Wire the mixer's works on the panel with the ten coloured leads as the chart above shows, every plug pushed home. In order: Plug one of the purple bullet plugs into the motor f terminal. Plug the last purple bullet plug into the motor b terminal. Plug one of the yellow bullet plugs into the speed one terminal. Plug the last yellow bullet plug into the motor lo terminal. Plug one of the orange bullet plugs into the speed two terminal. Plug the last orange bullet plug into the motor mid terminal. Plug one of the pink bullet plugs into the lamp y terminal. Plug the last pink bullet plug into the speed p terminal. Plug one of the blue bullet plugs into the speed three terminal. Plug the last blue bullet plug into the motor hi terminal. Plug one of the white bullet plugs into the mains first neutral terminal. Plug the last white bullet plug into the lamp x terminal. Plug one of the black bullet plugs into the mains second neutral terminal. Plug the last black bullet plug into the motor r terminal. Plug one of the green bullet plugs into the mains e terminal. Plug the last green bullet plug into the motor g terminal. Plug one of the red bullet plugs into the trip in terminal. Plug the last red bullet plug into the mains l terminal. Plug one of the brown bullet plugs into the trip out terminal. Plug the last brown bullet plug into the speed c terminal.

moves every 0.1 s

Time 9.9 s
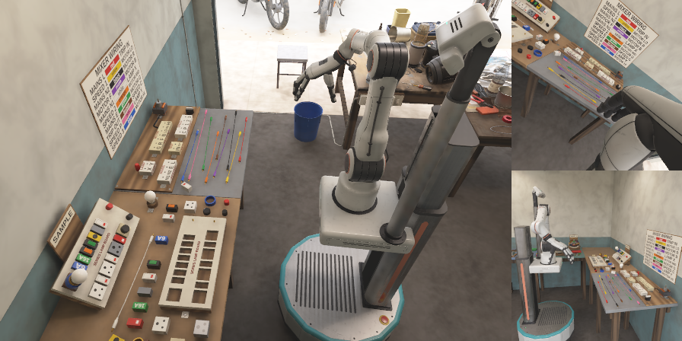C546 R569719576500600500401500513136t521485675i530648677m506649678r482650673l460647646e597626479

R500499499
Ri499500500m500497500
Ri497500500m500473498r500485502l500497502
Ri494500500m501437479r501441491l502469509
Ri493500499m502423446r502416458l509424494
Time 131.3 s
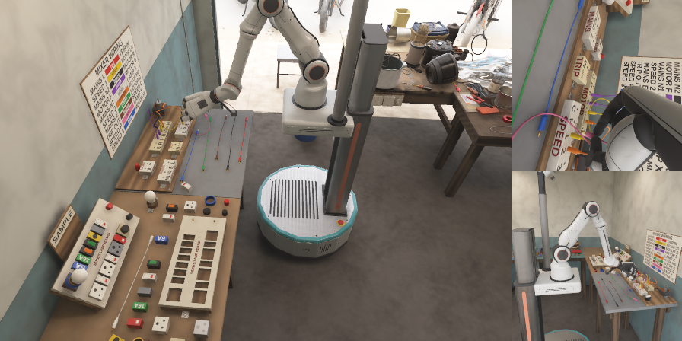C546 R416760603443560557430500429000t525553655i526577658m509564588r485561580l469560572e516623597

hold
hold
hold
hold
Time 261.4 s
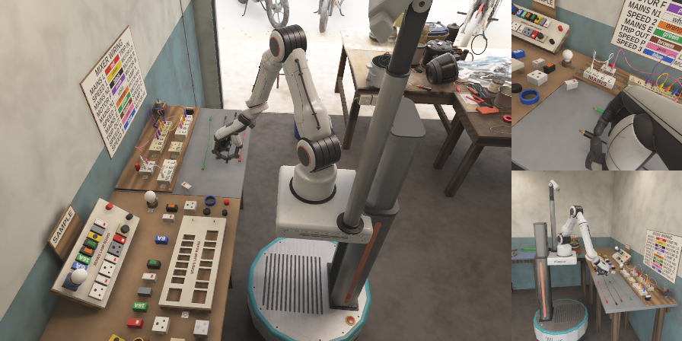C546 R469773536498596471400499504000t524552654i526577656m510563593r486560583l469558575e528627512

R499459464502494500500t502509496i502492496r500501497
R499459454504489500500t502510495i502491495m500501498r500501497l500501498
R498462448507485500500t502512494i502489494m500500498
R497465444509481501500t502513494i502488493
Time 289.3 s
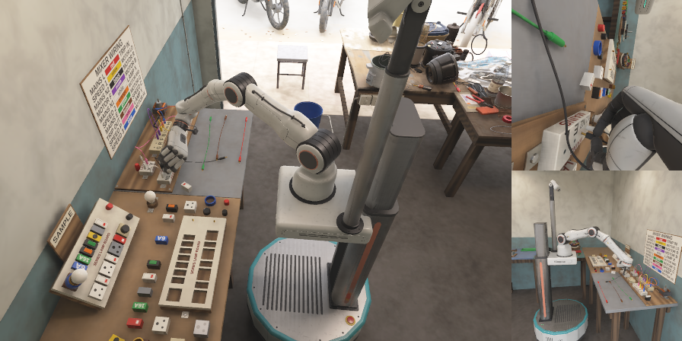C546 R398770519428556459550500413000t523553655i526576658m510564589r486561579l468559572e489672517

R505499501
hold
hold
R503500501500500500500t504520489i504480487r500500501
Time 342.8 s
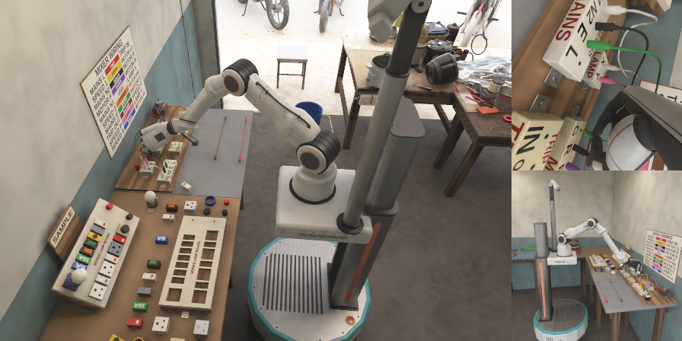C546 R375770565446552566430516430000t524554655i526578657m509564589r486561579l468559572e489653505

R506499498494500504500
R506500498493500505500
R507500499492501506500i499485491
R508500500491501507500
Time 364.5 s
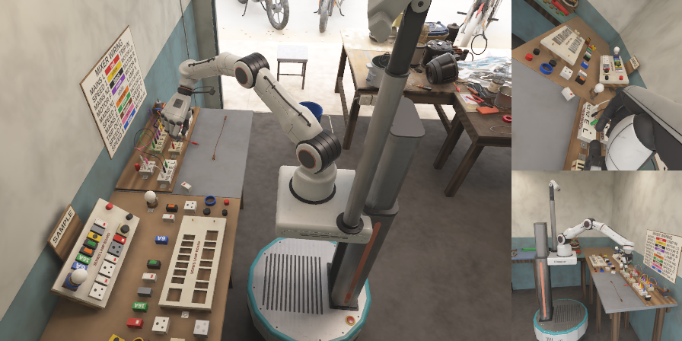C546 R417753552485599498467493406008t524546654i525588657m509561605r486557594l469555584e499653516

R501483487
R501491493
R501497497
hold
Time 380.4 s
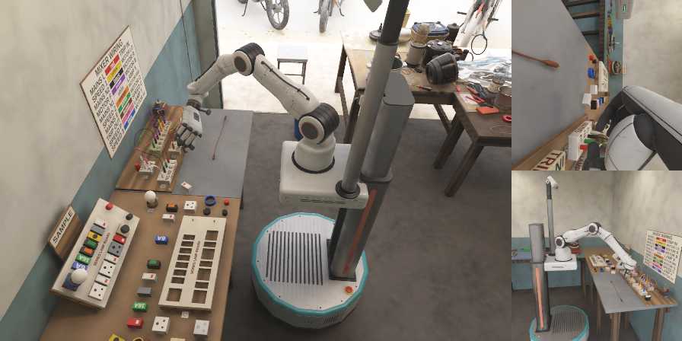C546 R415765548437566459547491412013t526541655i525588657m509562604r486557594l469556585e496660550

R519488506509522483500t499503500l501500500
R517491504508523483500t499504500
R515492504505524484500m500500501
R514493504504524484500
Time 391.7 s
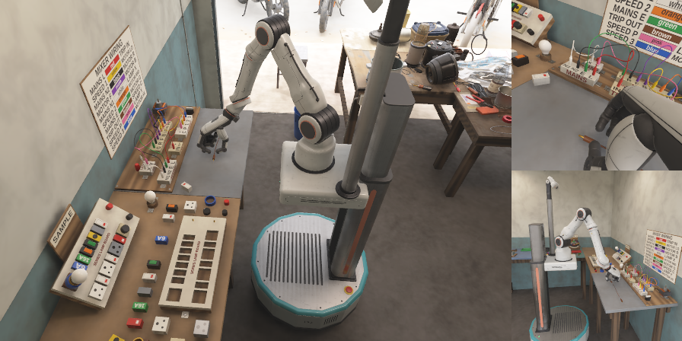C546 R451781556499596470400499500008t524545655i525588656m509562606r486557594l469556584e517631544

R501493499
R501498499
hold
hold
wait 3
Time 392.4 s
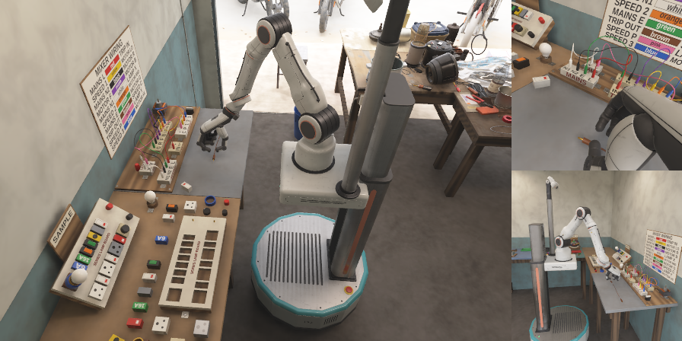C546 R451780556500595470400500500008t524546655i525588656m509562606r486557594l469556584e518630543

R501492501
R502486503
R505485510
R508489516
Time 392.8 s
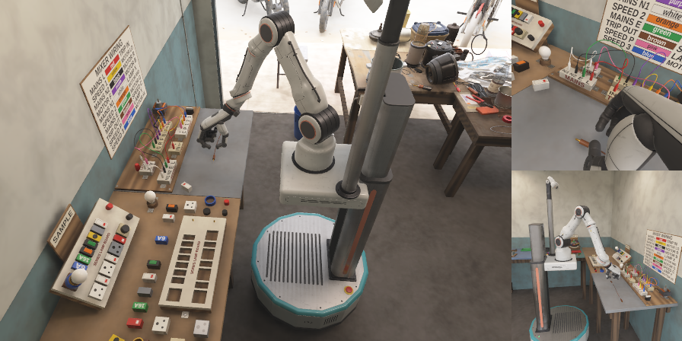C546 R452775558500596471400499500008t524546655i525588656m509562606r486557594l469556584e521628542

R508495517
R506501512
R503502506
hold
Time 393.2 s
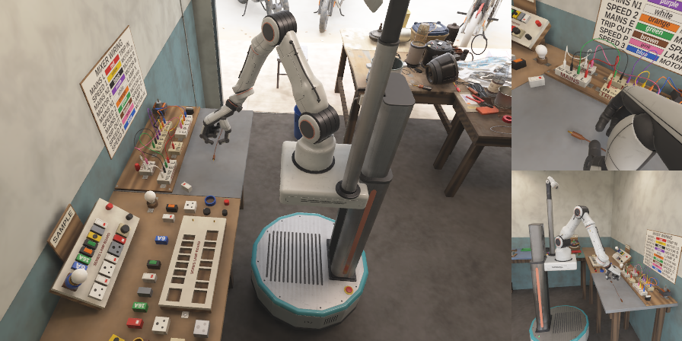C546 R455774564499595470400499500008t524546655i525588656m509562606r486557594l469556584e522629544

R501500499
hold
R500501498
R497506493
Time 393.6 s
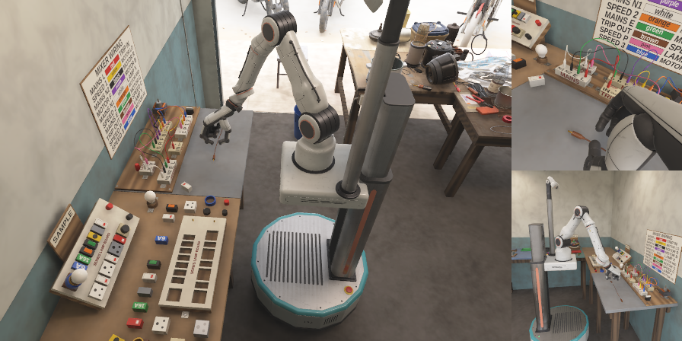C546 R455775564500595470400500500008t524546655i525588656m509562606r486557594l469556584e522629544

R495514487500501500500
R494523483
R494527483501501500500
R497525488
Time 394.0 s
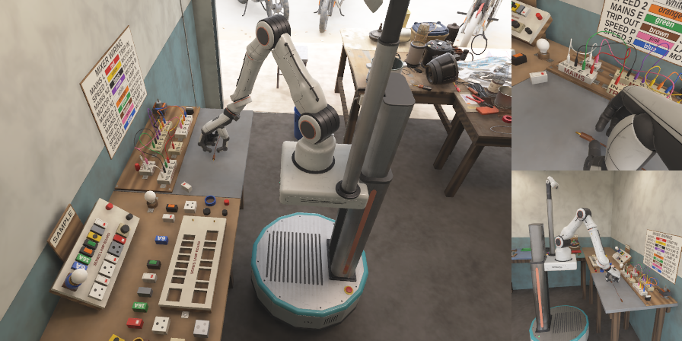C546 R452784557500596470400500501008t524546655i525588656m509562606r486557594l469556584e517633546

R499517495
R501508499
hold
Ri500500501
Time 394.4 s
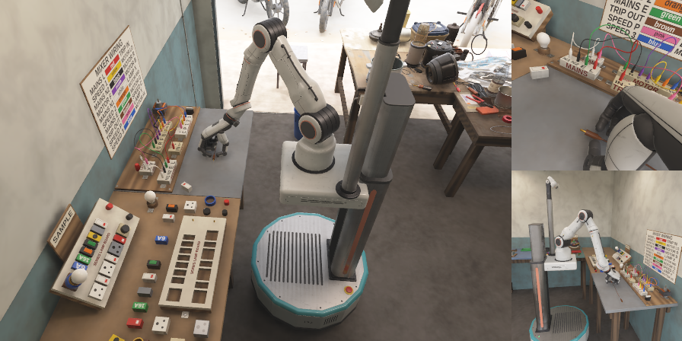C546 R451788556499596471400500501007t525546654i525588656m509562606r486557594l469556584e514636547

Rt499501500i500498500m500500499r500500499
Rt500505498i501494498m500500496r500500496l501500497
Rt500509497i501491497m500499495l501501496
Ri501492497m500500495r500500496
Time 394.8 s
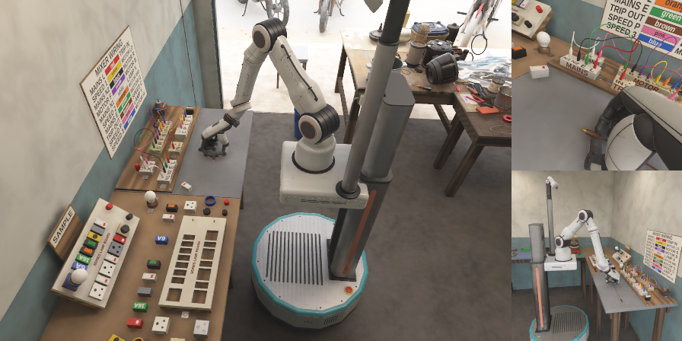C546 R452789556500596471400500501000t525552652i526581654m509561601r486557590l470556581e514636547

R500498500t500506499m500500495r500500496l501501496
R500495500i501496499m500500496r500500496
R500493500t500503500i500497500m500500496r500501496l501501497
R501491499t500501500i500499501m500500496r500501496l500501497
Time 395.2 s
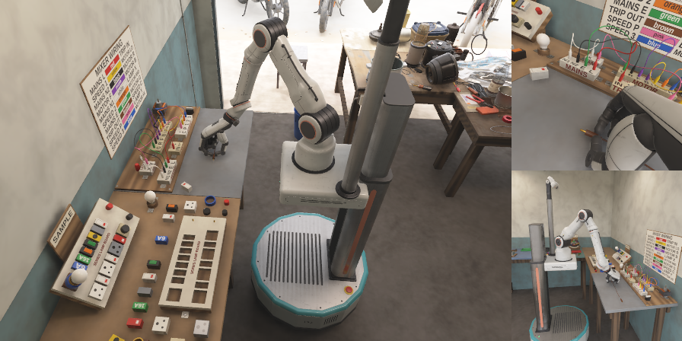C546 R451787556499596471400500501000t525554653i526579654m509562596r486558586l470557577e515635546

R501489499t500501500m500500496r500501496l500501497
R501486500t500502500i500498500m500500496r499501496l500501497
R500484500m500501497
R500485499m500502498r499502498
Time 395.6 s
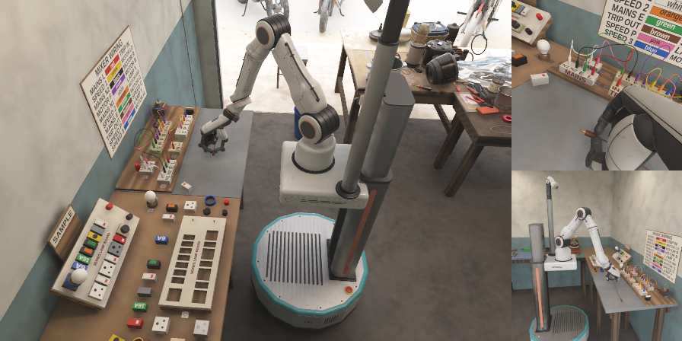C546 R451781556499596471400500502000t525554654i526579655m509562591r486559581l469559574e517631544

R500491499t500503499i500497499l500500499
hold
R501499500
R501499500
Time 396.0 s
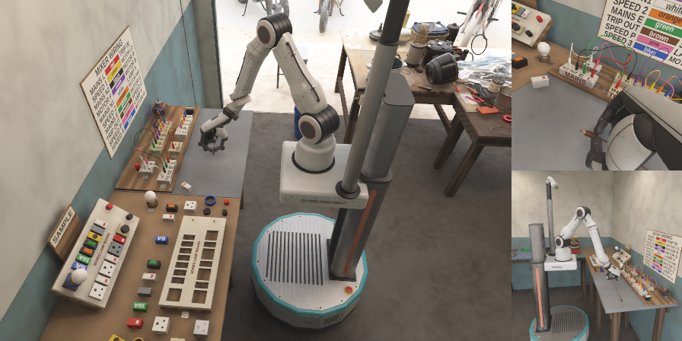C546 R451780556499596471400500501000t525554654i526579656m509563590r486560581l469559573e518630542

R501497499t501504499i501496499
R501488498500499501500t501506498i501495498
R501476496501497503500m500500499r500501499
R501460489505490507500t501507497i501494497l500501499
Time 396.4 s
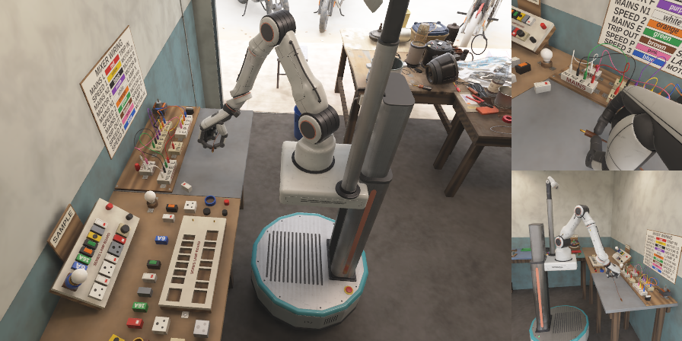C546 R451772555497596473400496497000t525554654i526579656m509564590r486560580l469559573e521627540

R501449481508483511500i501493497
R502448476509478514500
R502454474509475514500t501509496i502492496
R501462475508474514500t501510495i502491495
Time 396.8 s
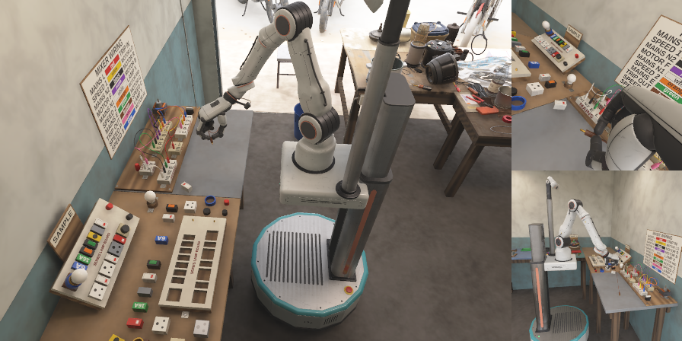C546 R451753547486598484407481467000t525554654i526579656m509563590r486561580l468560572e532616527

R501470478507474515500t501512494i502489494
R501479485506473515500t502513493i502488493
R500486491506473515500t502514492i503486492
R497493498505473516500m500501499r500501499
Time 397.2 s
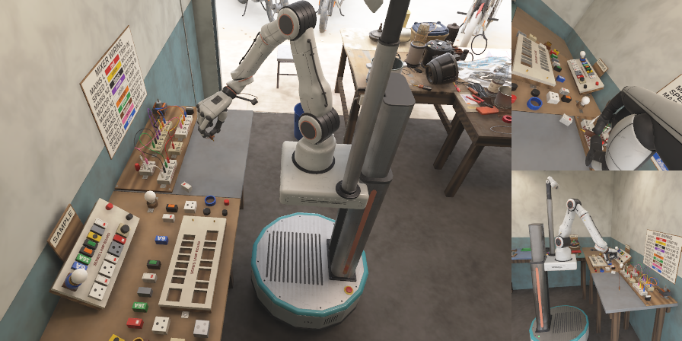C546 R450742540468594487438469428000t526555654i528579656m509563590r486561580l468560572e535614524

R495499505505473517500
R491505514505474517500i500487492
R487510521505474518500
R482515528506475518500
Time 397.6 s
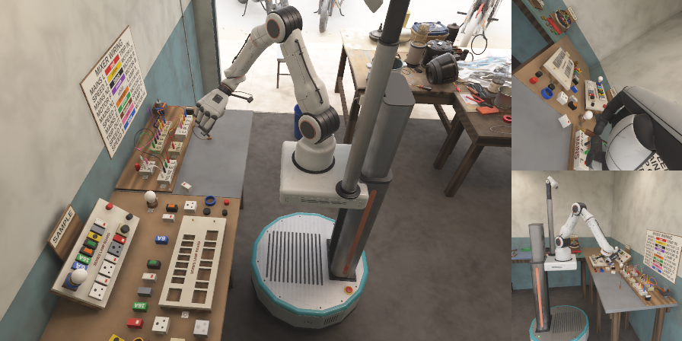C546 R446743545453586480475465410000t525555654i527578656m509564589r486561579l468560572e526622536

R477518534507477519500
R473520537508478520500
R470521537509479519500
R466521535511479519500
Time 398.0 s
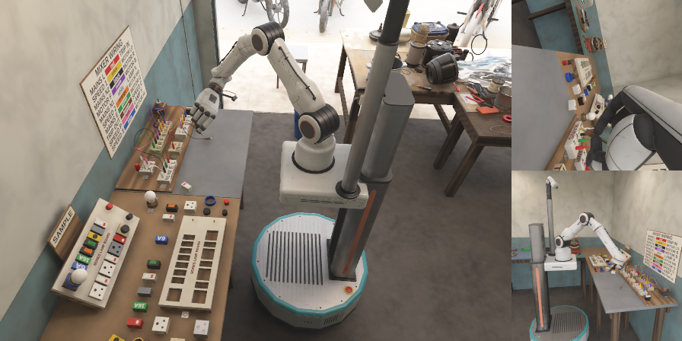C546 R433750560438573470517475405000t525554654i526578656m509564589r486561579l468560572e513641552

R462521531512479520500
R458520521511482517500
R454518512510486514500
R454518502507492508500
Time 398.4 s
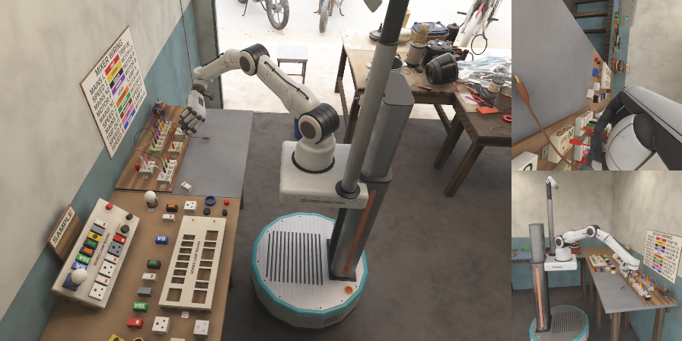C546 R412760570431560460550499414000t525554654i526578656m509564589r486561579l468560572e501665558

R458519493
R470519491
R485516494
R495509497
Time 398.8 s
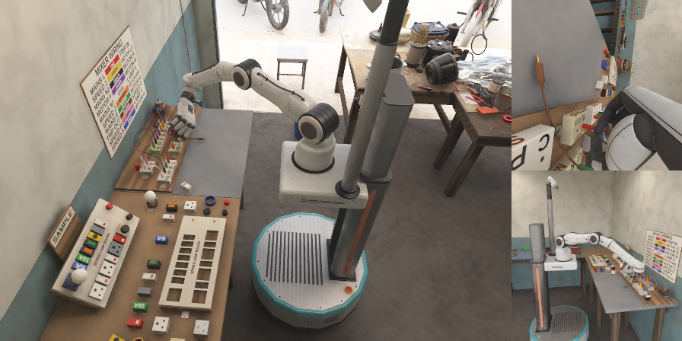C546 R401768568431560460551501414000t525554654i526578656m509564589r486561579l468560572e494680557

hold
Rt502513493i502489494
Rt502509495i501493496
R500499499t502507497i501495498
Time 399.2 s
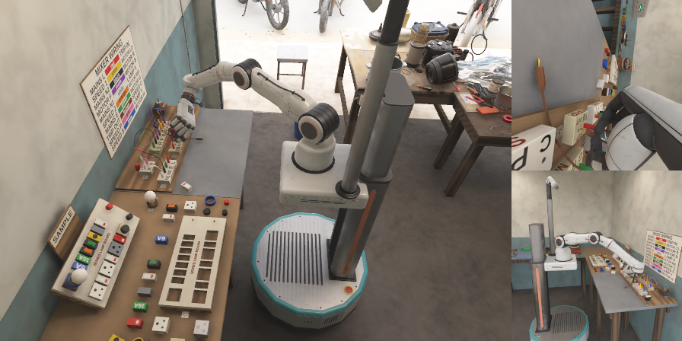C546 R401768568431560461550501413000t525554654i526579656m509564589r486561579l468560572e494679557

hold
R500499499500500501500
hold
hold
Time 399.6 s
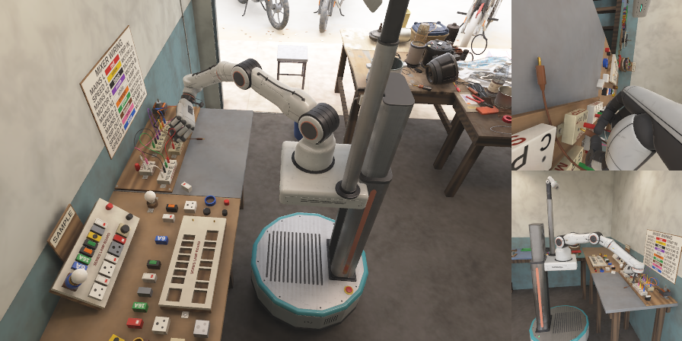C546 R401768568430560461550501413000t526554654i526579657m509564589r486561579l468560572e494679557

hold
hold
hold
hold
hold
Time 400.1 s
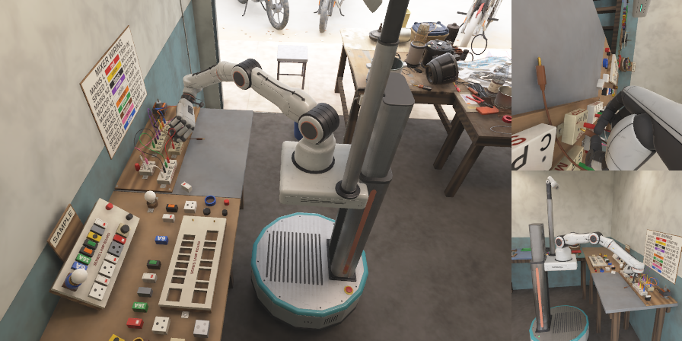C546 R401768568430560461550501413000t526554654i526579657m509564589r486561579l468560572e494679557

R498501497
R495503494
R495504493
R497502494
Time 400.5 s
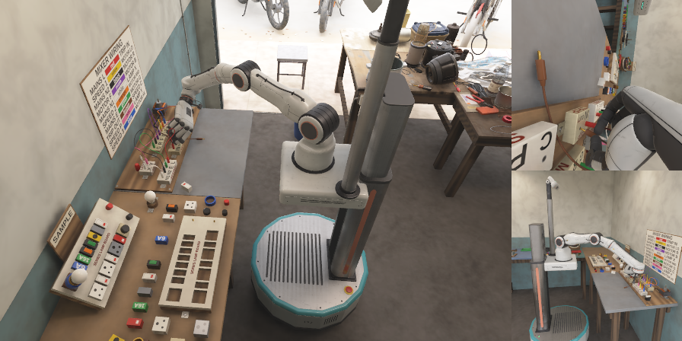C546 R399770566430560461550501413000t526554654i526579657m509564589r486561579l468560572e493681556

R499501495
R499502496t500507497i501493497
R499503498t500509496i501492496
R500502500t500511495i501490495
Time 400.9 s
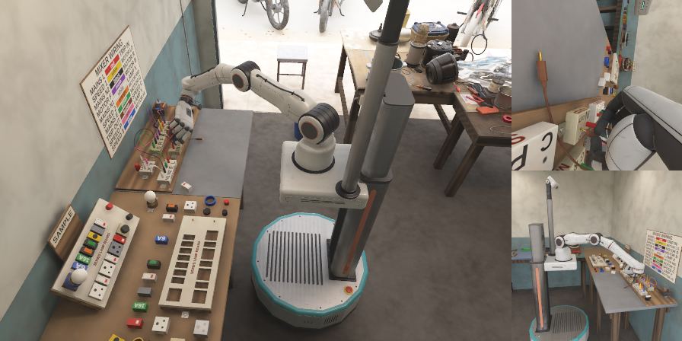C546 R399770566430560460550501414000t525554654i526579656m509564589r486561579l468560572e493681556

R501501501t501512494i502489494
R502500501t502513493i503487493
R503500501t502515492i503486492
R505500502499501501500
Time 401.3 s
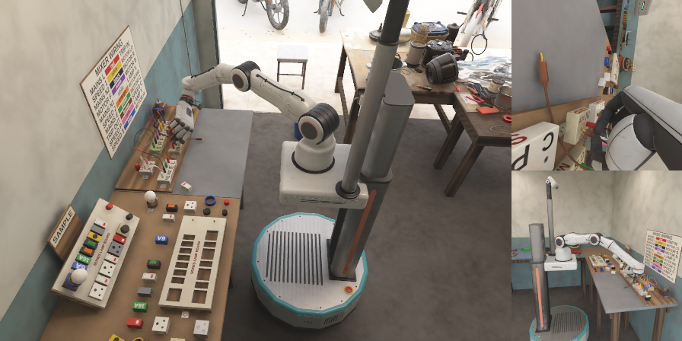C546 R399770566430560461550501413000t525555654i527579657m509564589r486561579l468560572e493681557

R506500502498500502500
R507500502497500502500t502514493
R507500502497500501500
R507500502497500501500
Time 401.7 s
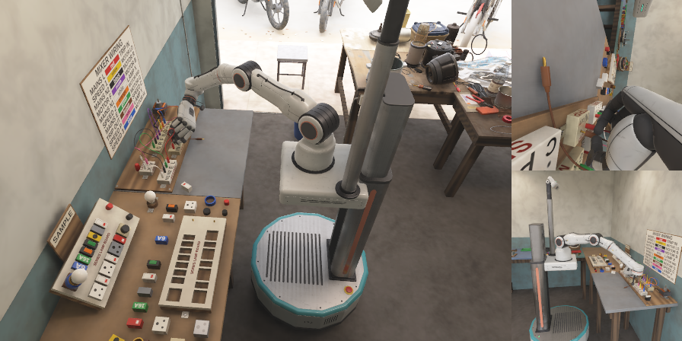C546 R401770567429556459550499413000t524555654i527579657m509564589r486561579l468560572e494682558

R505501501
hold
hold
R503501501t504518491i503483490m500499501
R504502502t505526484i505475483r500500501l501499501
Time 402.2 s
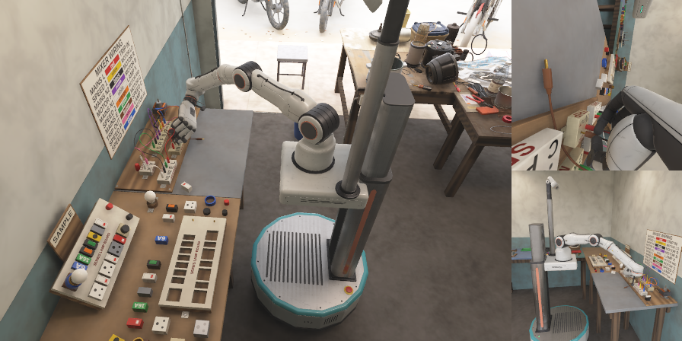C546 R402770567428555458550499413000t524555655i526579657m509564589r486561579l468560572e495683559

R504504502t506529482i506473481
R503506501t506529481i506471480r499500500l501500500
R503509501
R503510501i507471480
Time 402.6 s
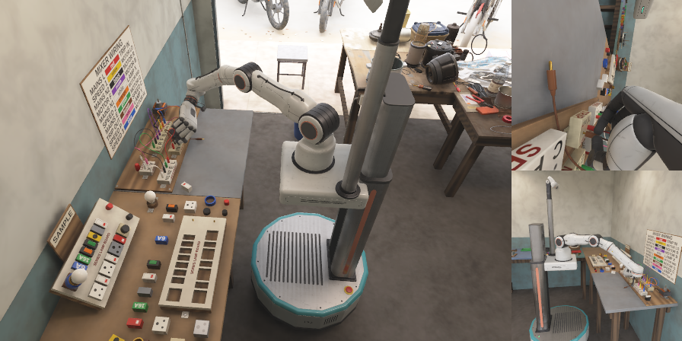C546 R402771568428555458550499413000t523556654i526579657m509563590r485561580l469559573e495684559

R503512502
R503512502
R504513503
R503511503
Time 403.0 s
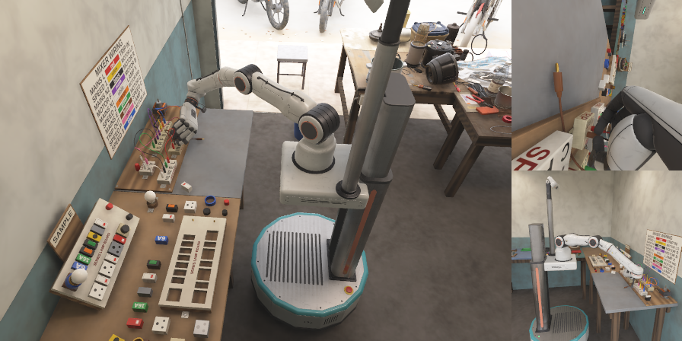C546 R402773568428555458550498413000t521556654i526580658m509563590r485561580l469559572e495687559

hold
R501510501
hold
hold
R501505501t504515493i503483491
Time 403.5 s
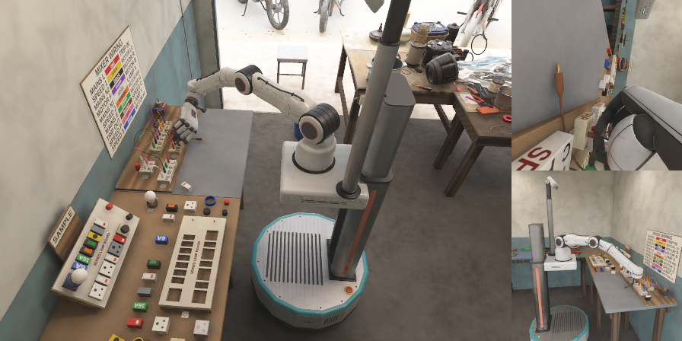C546 R403773569428555458550498413000t520557654i526580658m509563590r485561580l469559572e495687559

R501501500t501500500i500499500l500500501
R500500500t500499500i500501500l500500501
R501500501t500498500i500502500l501500500
R509495505t500497500i500502500l501500500
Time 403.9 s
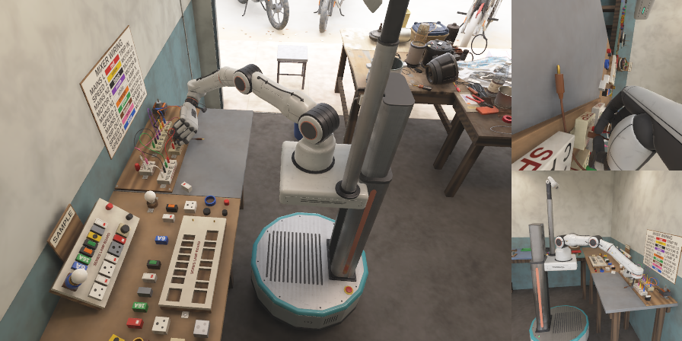C546 R403773569428556458550498413000t520555654i525582658m509563590r485561580l468559573e495686560

R517489510501500499500t500497500i500502500
R521484513506502491500t501492500i499507499m500499506r501497504l501498503
R521484512512505483500t503493501i500505499m500498510r500498504l500499505
R516485509515508477500m500498511r500497509l500499506
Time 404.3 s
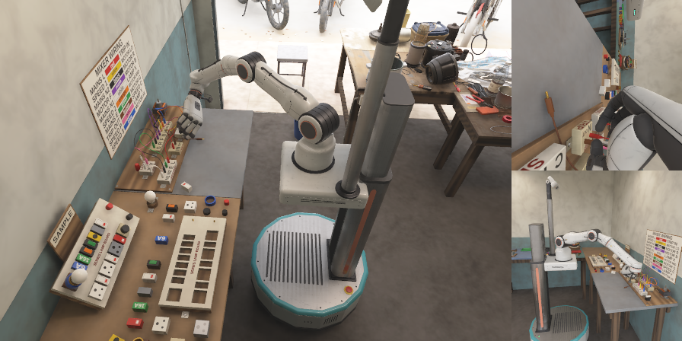C546 R412768575437571469544500410006t522548654i525588657m509562597r486559584l468558576e498673559

R511489506516510475500t503497500i500500499m499500509r500500506l500499503
R507493505515512473500r500499504l502497505
R506495505513513473500t501499500m500500503r500500503l502498505
R506496506512514473500m500500502r500500503l502498504
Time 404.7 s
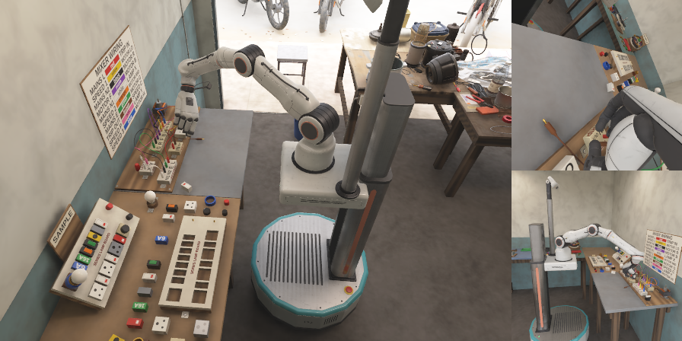C546 R416767579463592492530504405008t524546654i525588657m509562604r486558589l470555582e496663552

R507499508511514473500r500500503l500500503
R509503511509514476500r500500503
R510507514507512480500r500499502
R510510515504508488500
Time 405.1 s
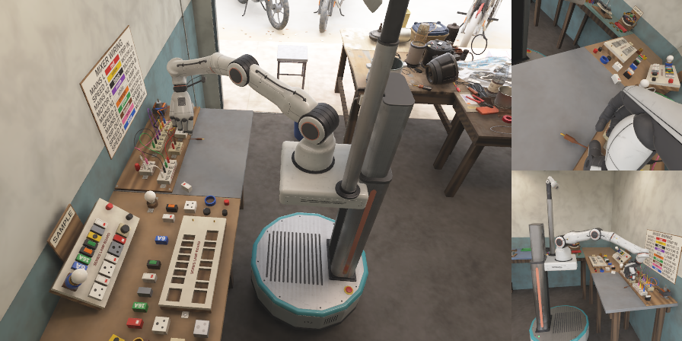C546 R422769586501600510511510401008t524546655i525588657m509561605r486557593l469555585e491672551

R509511512l501500500
R506507507
R502501502
hold
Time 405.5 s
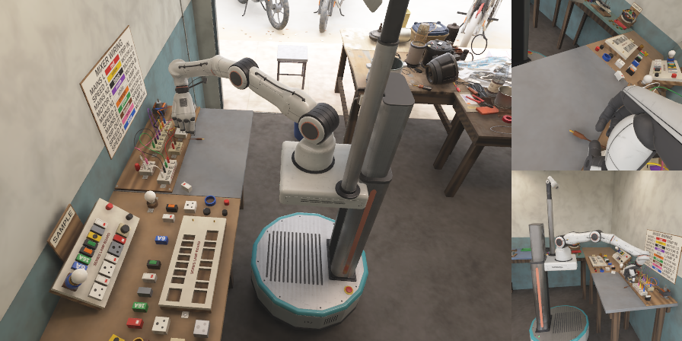C546 R424772589502599510510510401008t524546655i525588657m509561605r486557594l470555585e491676552

R501499499
R502501498
R504508497
R506517497500499499500
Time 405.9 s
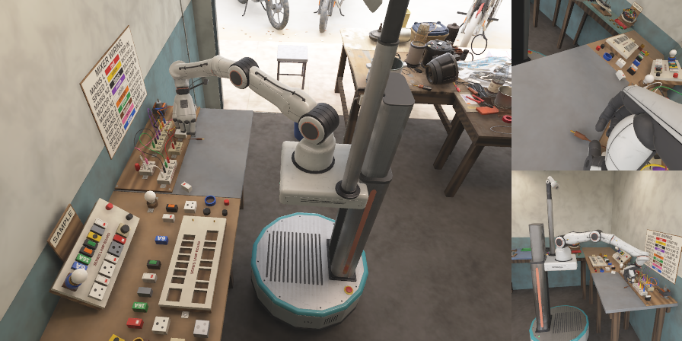C546 R424774589502599510510510401008t524546655i525588657m509561605r486557594l470555585e491675552

R508526496500497497500
R507531496500497496500
R504526497
R503518498
